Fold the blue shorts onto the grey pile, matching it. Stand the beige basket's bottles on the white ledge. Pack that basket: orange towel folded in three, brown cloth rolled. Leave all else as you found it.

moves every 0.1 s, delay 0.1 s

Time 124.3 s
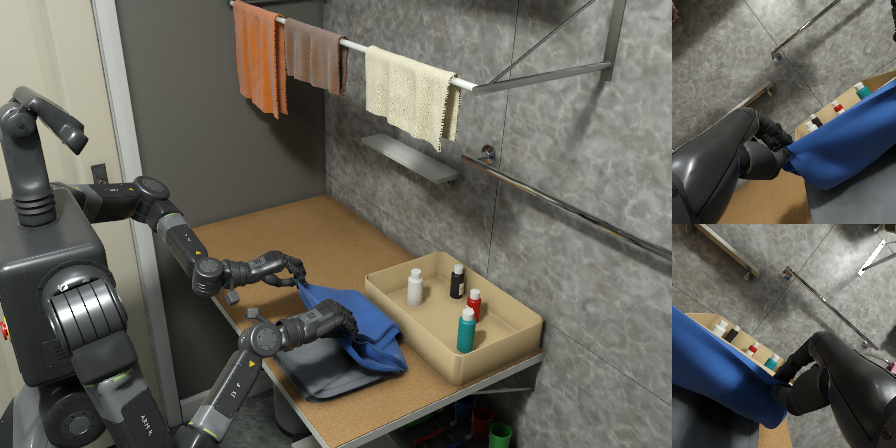C527 R503714540560570538560429537000t515533624i521548625m508548626r487546622l473548610e424725448 L474714585566570527435571473000t514447620i526442627m503440626r487449621l472447609e378674624

R486508493501500498500e482502491 L486508493501500499500
R486508492 L486508493501500498500
R487508492501500499500 L486508493e497506499
R488508492501500498500 L487508492500500498500
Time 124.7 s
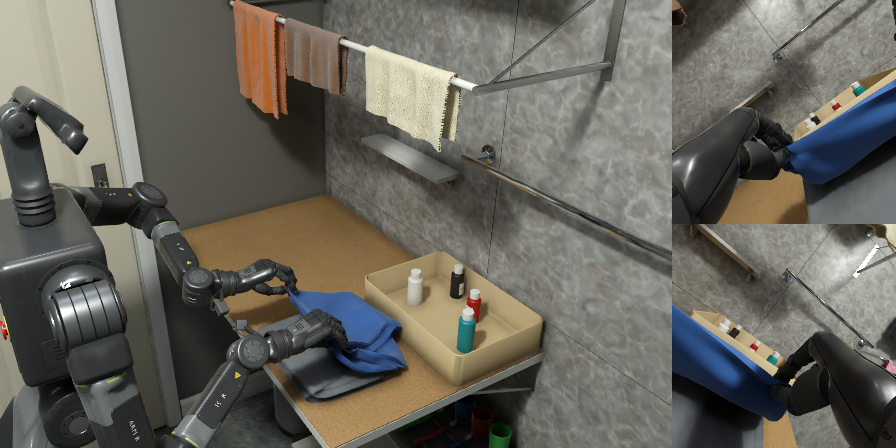C527 R497718537562568539558427537000t515533624i521548625m508548626r487546622l473548610e416726444 L469718582568568528437573474000t514447620i526442627m503440626r487449621l472447609e376678623

R488508493501500498500 L488508493501500498500
R488509493501500498500 L487508493
R488508493 L488508493501500498500
R488509493501500499500 L488509493
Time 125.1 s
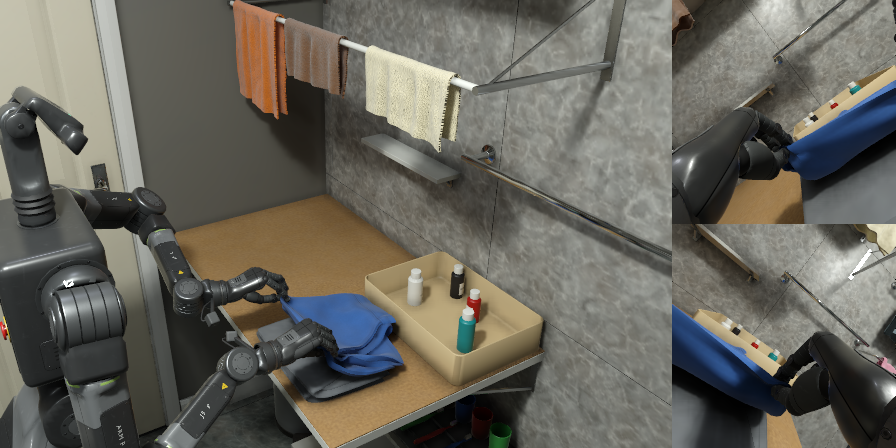C527 R492722534563566540556425535000t515533624i521548625m508548626r487546622l473548610e408727442 L464721579569566528438575475000t514447620i526442627m503440626r487449621l472447609e375682622

R489509493501500498500e481499495 L488509494500500498500
R490509494501500498500e485498493 L489508494
R494505496e493498494 L493505496501500499500
Re498499497
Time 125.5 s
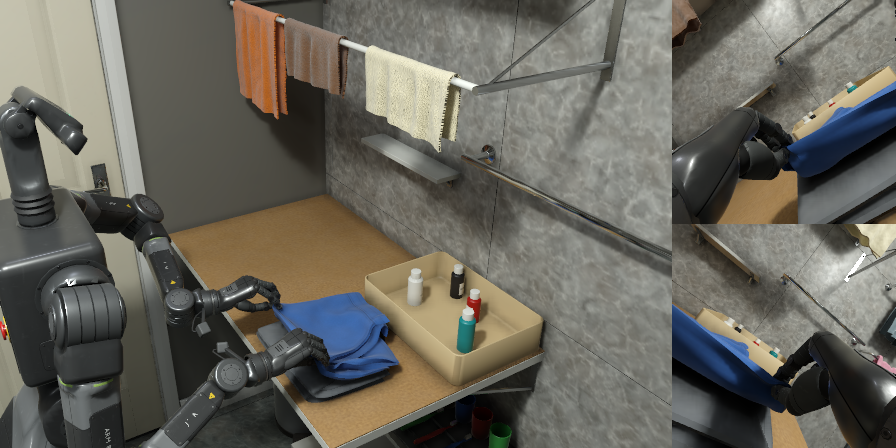C527 R488725531565564541554423534000t515533624i521548625m508548626r487546622l473548610e399727439 L459725576571564529441577476000t514447620i526442627m503440626r487449621l472447609e373686621

hold
R500499500
hold
R499501499e498500499 L499500500
R497503498501500499500e495499498 L497503499500500499500
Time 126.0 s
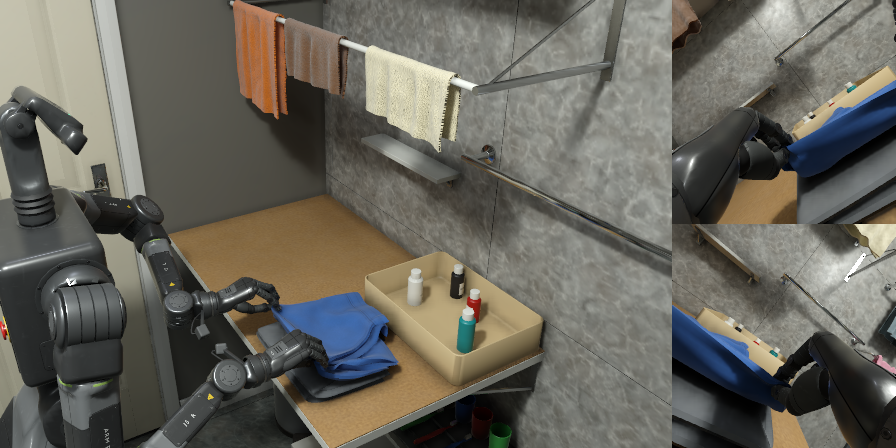C527 R488725531565564541554423534000t515533624i521548625m508548626r487546622l473548610e399727439 L459725576571564529441577476000t514447620i526442627m503440626r487449621l472447609e373686621

R495506497501501498500e490499499 L495506497500500498500
R494509496501501498500e485499501 L494508496501500498500
R494511496502500498500e481500503 L493511496501500498500
R494513496502500497500e478499506 L492513496501501497500
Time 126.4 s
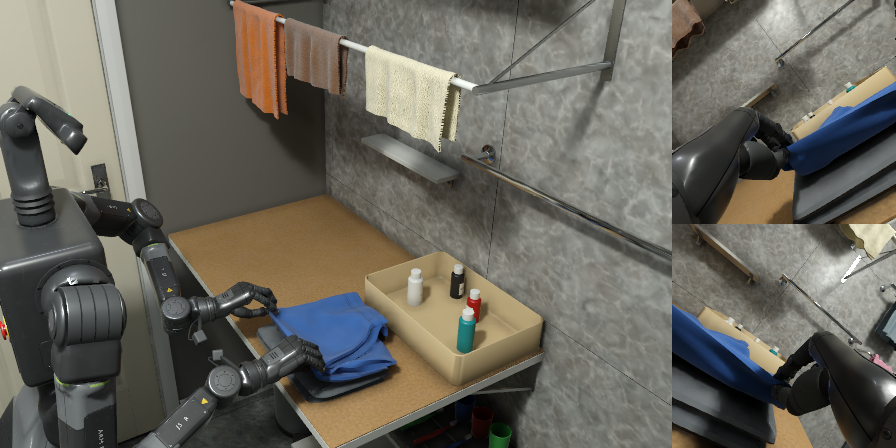C527 R486729530567562542552421532000t515533624i521548625m508548626r487546622l473548610e393726439 L457729575573562530443579477000t514447620i526442627m503440626r487449621l472447609e372689619

R495513496502500497500e476499510 L493514497501500497500
R496513497502500497500e474499515 L495514498501500497500
R496513498e481499513 L497512499501500498500
R497512498500500499500e492499504 L498510499501500498500
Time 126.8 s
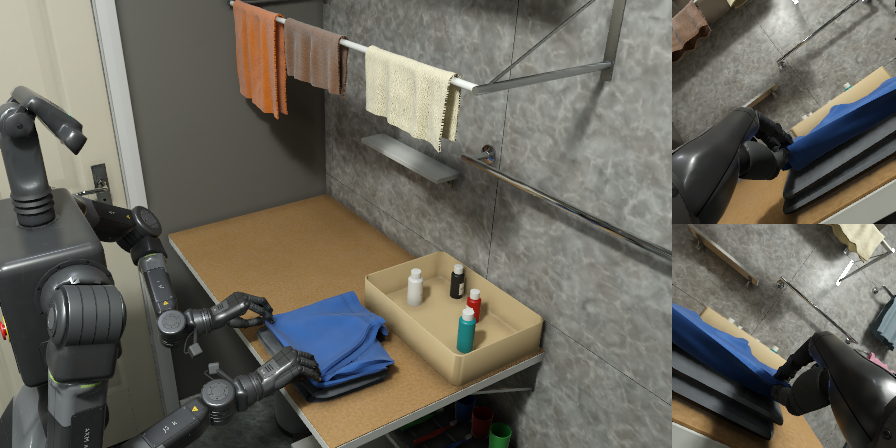C527 R484734529569558543549419530000t515533624i521548625m508548626r487546622l473548610e386726443 L455734574575558530446581478000t514447620i526442627m503440626r487449621l472447609e372692617

R499506499500500499500e500500498 L499506499
Re501500498
R501502500
hold
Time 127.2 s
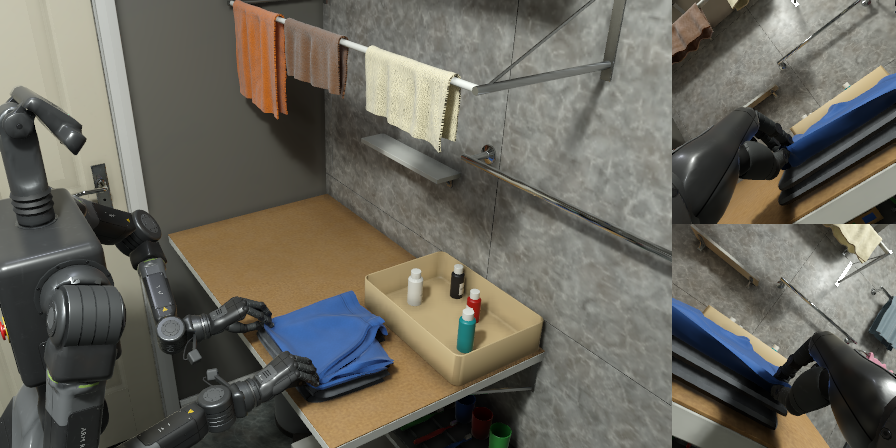C527 R483736528570557543548418530001t515533624i521548625m508549627r487546622l473548610e384726444 L455736574576557531447582479000t514447620i526442627m503440626r487449621l472447609e372694616

hold
R501500500500500500500t503531487r500501500l499501500 L500498500m501509496l500499500
R501498500t502521492i499493496m496498496r499509501l497508501 L500497500t503494496i495512494m501503497r500493501l499493501
R501497500t500499499i501514501m496514499r499522502l497521502e502500498 L500496500t502519504i496493499m501490499r500485501l498484502
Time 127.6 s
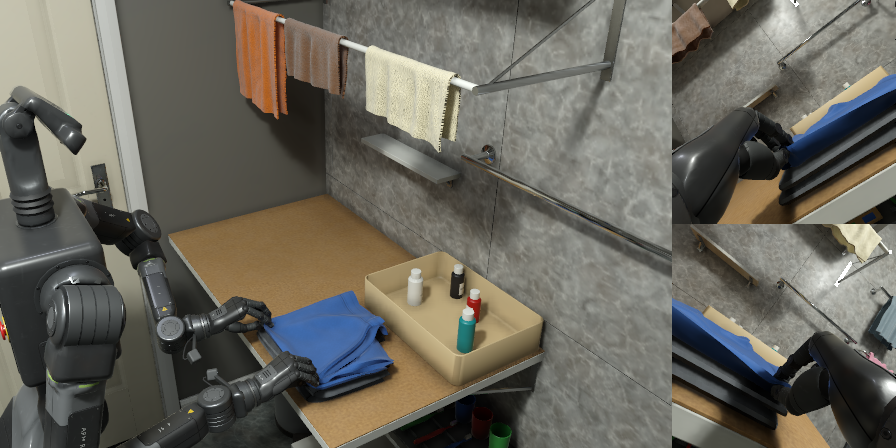C527 R483736528570557544548418530001t515533624i521548625m508549627r487547622l472549610e384726443 L455736573576557531447582479000t514447620i526442627m503440626r487448621l472446609e372694616

R500496499t500482501i501527501m497526499r499528502l500528500e503500495 L500495500t502535505i497482499m501482499r500474501l500476500
R499495499t500477501i500525500m499527499r500523499e504500493 L499495500t503540505i498483499m501482500r500480500l501483500
R498495499i500519499m499518499r502512498e504499493 L499495499t501528501i498482499l501490499
R499495499500500501500t500492500i500509499m500508500r501507498l501507499e504499494 L499495499500500501500t500511500i499492500m500496500r500494499l501493499
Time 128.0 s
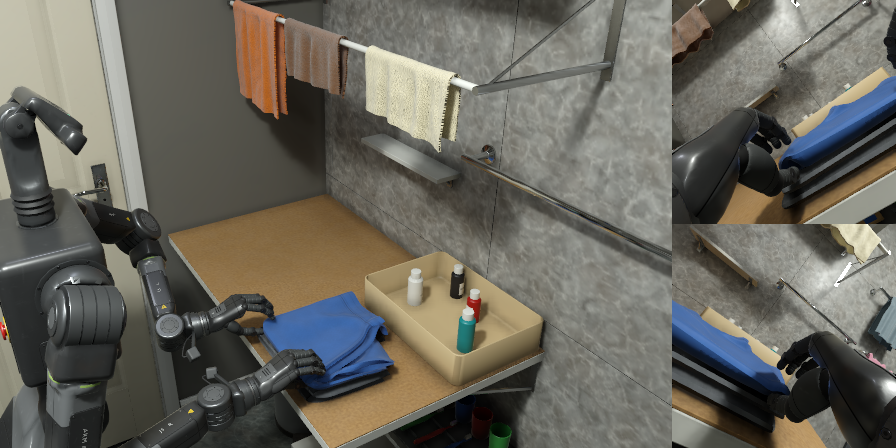C527 R483734528570557544548418530046t515515624i521576626m504577625r487576622l472577610e385726441 L454734573576557531447582479046t516484624i522424625m504421625r487423622l472423610e371693617

R498495499499500502500t500499500i500504500e504499493 L498495499499500501500
R496495498r500502500e504498491 L496495498499500501500t499499500
R494494497e504497488 L495494496i500501500
R494493496499500501500 L494493496499500502500
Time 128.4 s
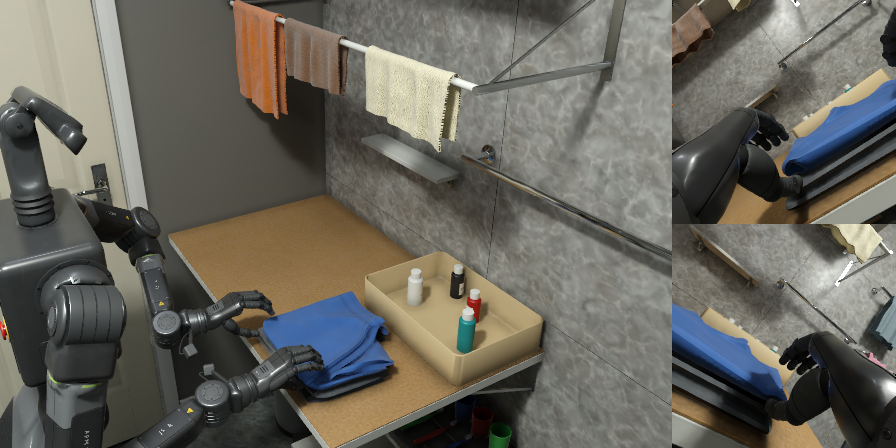C527 R481732527569559543550419531051t515514624i521580626m504580625r487580621l472581609e387725439 L453732573575559530446581478051t515486624i521420625m504420625r487420622l473418609e371693617

R493493496498500503500 L493493496499500504500
R492491495 L492491495e500496503
R490490494499500502500 L490490494e500496503
R490488494498500504500 L489488493498500503500
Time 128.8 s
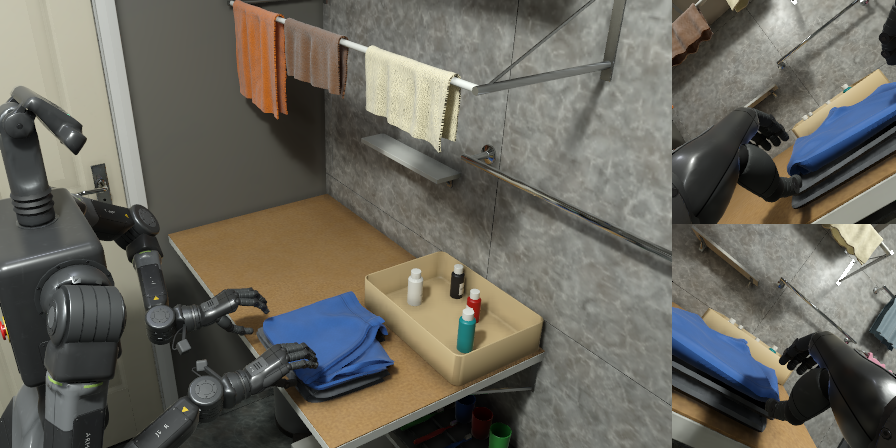C527 R477729525567562542552421532051t515514624i521580626m504580625r487580622l472582609e389723432 L449729570573561530443579477050t515486624i521421625m504420625r487420622l473418609e370691618

R490487495497500506500 L490487494497500507500
R492485496497500505500 L493485495
R494483496 L495483497499500503500
R497481497497500505500 L496482498498500506500
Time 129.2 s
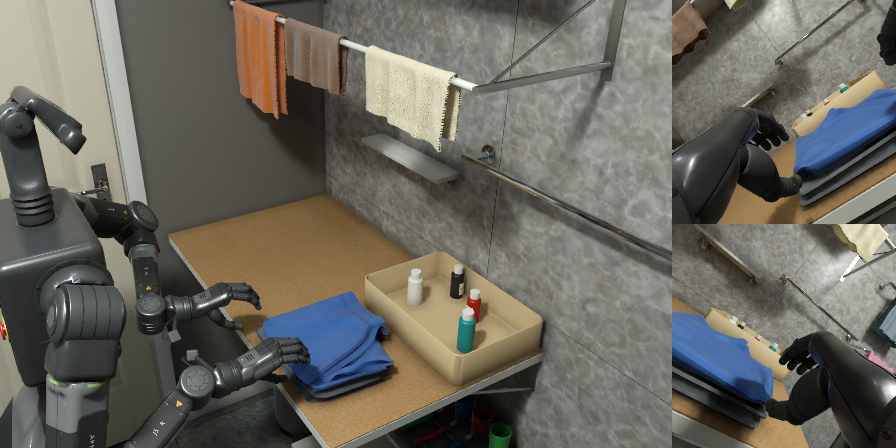C527 R474724523563567540557426535051t515514624i521580626m504580625r487580622l472582609e393721426 L445724568569567528438574475050t515486624i521421625m504420625r487420622l473418609e369690620

R497481498494500509500 L497481499496500509500e504487507
R498488500495500507500 L499488499497500508500
L500495499
R500499501
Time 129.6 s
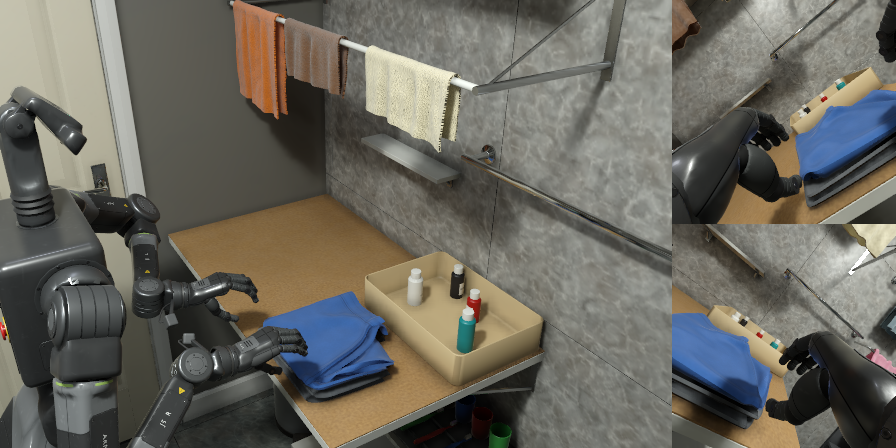C527 R472718522557574535563433539051t515514624i521580626m504580625r487580622l472582609e402721424 L444718567562574525431567472050t515486624i521421625m504420625r487420622l473418609e370686622

hold
hold
hold
R501500500 L501500501
R502500500 L502501501
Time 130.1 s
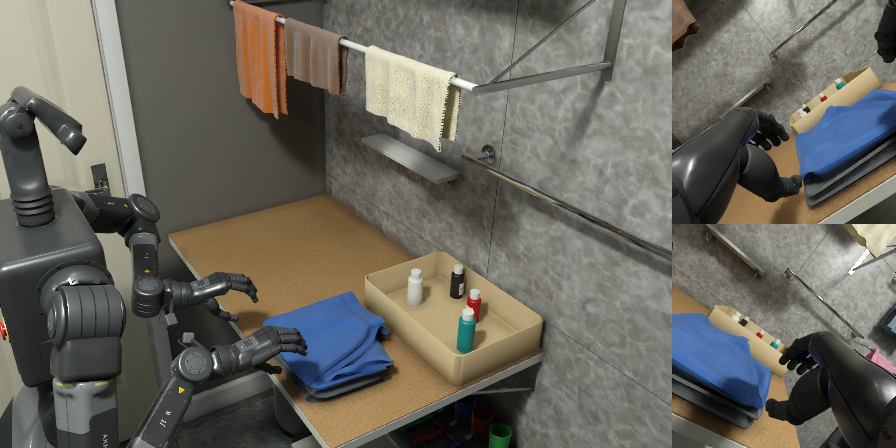C527 R472718522557574535563433539051t515514624i521580626m504580625r487580622l472582609e402721424 L444718567562574525431567472050t515486624i521421625m504420625r487420622l473418609e371686622

L503501501
R502500501
hold
hold
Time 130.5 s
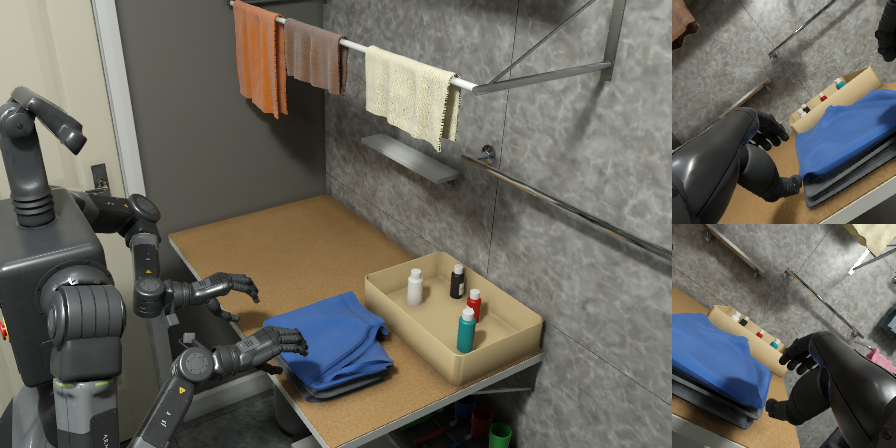C527 R473718522557574535563433539051t515514624i521580626m504580625r487580622l472582609e402721424 L444718567562574525431567472050t515486624i521421625m504420625r487420622l473418609e371686622

hold
B501501500
B505505500
B512511500
B519518500
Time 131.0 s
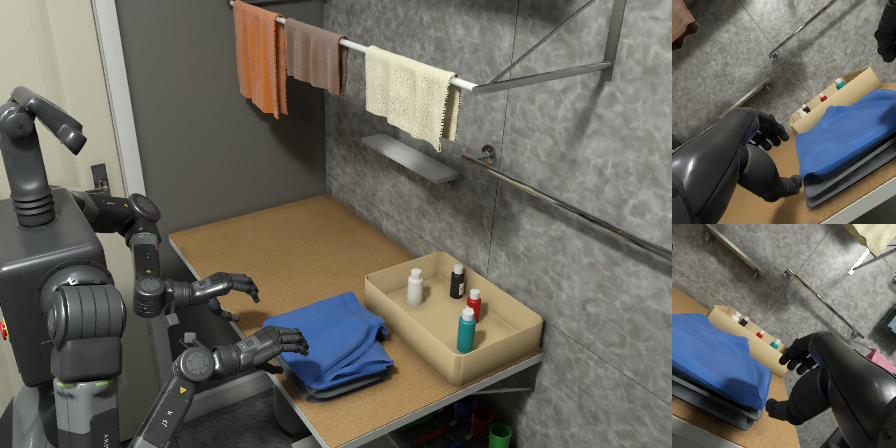C527 R473718522557574536563432539051t515514624i521580626m504580625r487580622l472582609e403721426 L445718568562574526431567472050t515486624i521421625m504420625r487420622l473418609e371686623

B527525499
B533532499
B538536499
B543540499
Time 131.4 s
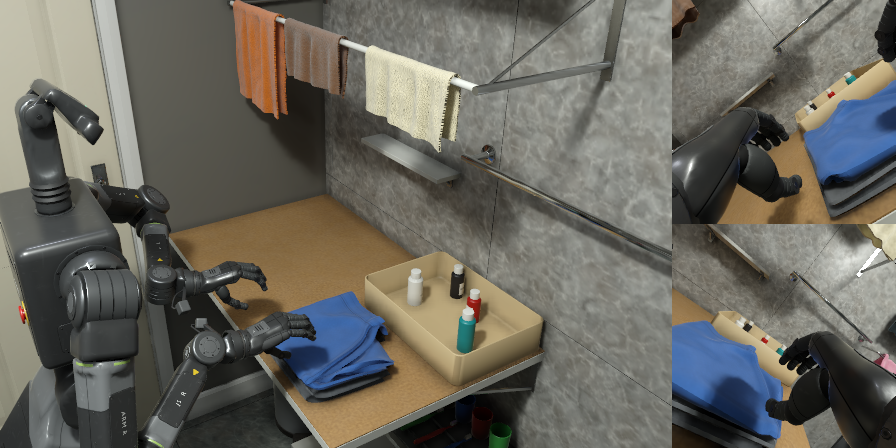C527 R477718537557574536563433539051t515514624i521580626m504580625r487580622l472582609e407721440 L449718583562574525431567472050t515486624i521421625m504420625r487420622l473418609e375686638

B546543499
B548546499
B549547499
B548546499
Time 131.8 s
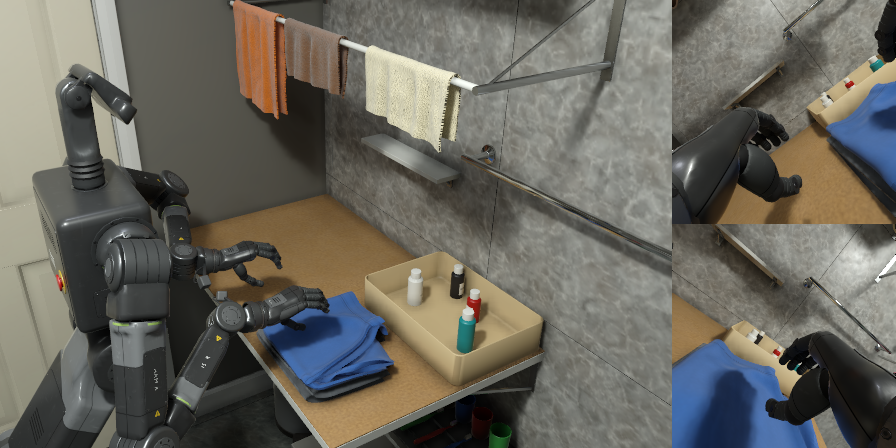C527 R484718563557574535563433538051t515514624i521580626m504580625r487580622l472582609e413721466 L456718609562574525431567473050t515486624i521421625m504420625r487420622l473418609e383686664

B547544499
B544541499
B540538500
B535533500
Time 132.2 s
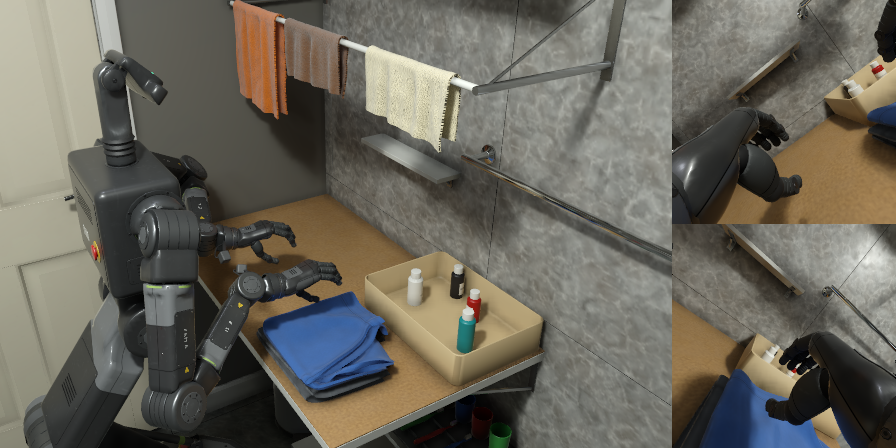C527 R492718591558574535563433539051t515514624i521580626m504580625r487580622l472582609e420721493 L464719636562574525431567473050t515486624i521421625m504420625r487420622l473418609e390686691

B530528499
R499499497 B523522499
B515515500
B508508500
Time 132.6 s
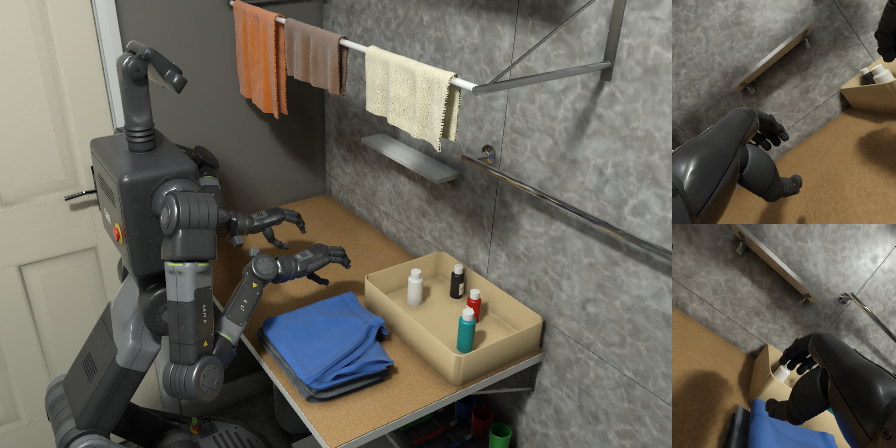C527 R497719609557574535563433539051t515514624i521580626m504580625r487580622l472582609e425721511 L469719654562574524431567473050t515486624i521421625m504420625r487420622l473418609e395686709

hold
hold
hold
hold
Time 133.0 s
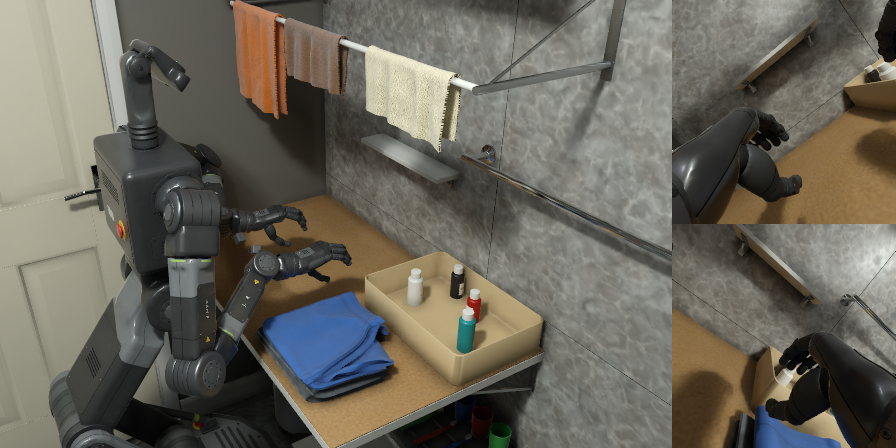C527 R497718610558574535563433538051t515514624i521580626m504580625r487580622l472582609e426721513 L469718656562574525431567473050t515486624i521421625m504420625r487420622l473418609e396686711

hold
R504499491500497500500t500497500i500502500m500502500r500503500l500503500
R507497479501494499500t500492500i500508500m500508500r500508500l500508499
R509496473501492499500t500490500i500509500m500509500r500510500l501507500
